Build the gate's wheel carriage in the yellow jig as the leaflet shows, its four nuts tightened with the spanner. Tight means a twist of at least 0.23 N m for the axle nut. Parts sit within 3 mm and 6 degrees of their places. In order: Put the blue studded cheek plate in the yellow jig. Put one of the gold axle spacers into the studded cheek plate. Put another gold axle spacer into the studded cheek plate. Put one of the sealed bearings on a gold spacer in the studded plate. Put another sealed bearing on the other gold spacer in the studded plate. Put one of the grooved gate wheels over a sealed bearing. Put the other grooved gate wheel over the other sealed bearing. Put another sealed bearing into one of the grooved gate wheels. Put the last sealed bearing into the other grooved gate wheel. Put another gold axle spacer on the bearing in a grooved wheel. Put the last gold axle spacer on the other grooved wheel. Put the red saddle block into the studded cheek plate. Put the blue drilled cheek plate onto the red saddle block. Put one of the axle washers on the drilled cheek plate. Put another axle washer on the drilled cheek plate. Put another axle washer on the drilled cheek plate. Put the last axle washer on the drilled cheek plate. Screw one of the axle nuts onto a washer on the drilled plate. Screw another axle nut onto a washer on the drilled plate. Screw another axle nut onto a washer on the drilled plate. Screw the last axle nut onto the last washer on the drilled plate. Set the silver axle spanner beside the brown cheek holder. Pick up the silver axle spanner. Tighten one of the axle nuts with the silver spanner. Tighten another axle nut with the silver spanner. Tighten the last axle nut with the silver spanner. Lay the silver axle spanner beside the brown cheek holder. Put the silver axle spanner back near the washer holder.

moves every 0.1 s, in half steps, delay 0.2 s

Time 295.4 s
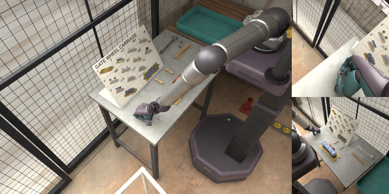C554 R480771407500600500410500544008t517530606i518563608m506543574r490540566l478539560e548641391

Rt500498500i500499500
Rt500501499i500499499m500500499r500500499l501500499
Rt500504498i500497498m500500497r500500497l501500497
Rt501505498i501495498
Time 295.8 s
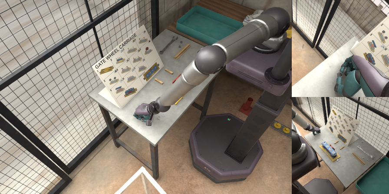C554 R479771407499600499410500544007t517529607i518560608m506543574r490540566l478539560e548642391

Rm500500497r500500497l501500497
Rt500505498i501493498m500500497r500500497l501500497e491494515
Rm500500497e483490528
R504498501i501493497m500500497r500500497l500500498
